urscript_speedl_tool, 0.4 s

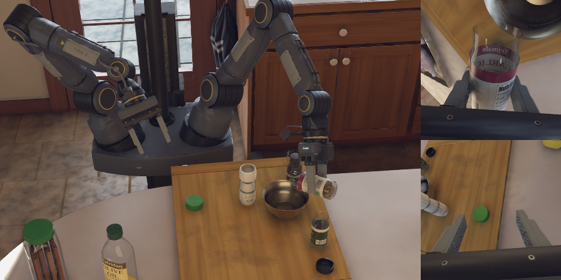R -180 1094 1433, 39 70 -59, -92 25 -32, 69. L 253 1152 1304, 0 79 -61, 58 50 65, 49. Camera 1303, -1 60 80, 100 2 0

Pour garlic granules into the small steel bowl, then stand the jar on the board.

speedl(in_tool([0.001, 0.005, -0.004, 0.00, 0.03, 0.01]), a=5) # right
rq_move(96) # right
speedl(in_tool([-0.001, 0.000, 0.001, 0.00, 0.00, 0.00]), a=5) # left
rq_move(165) # left
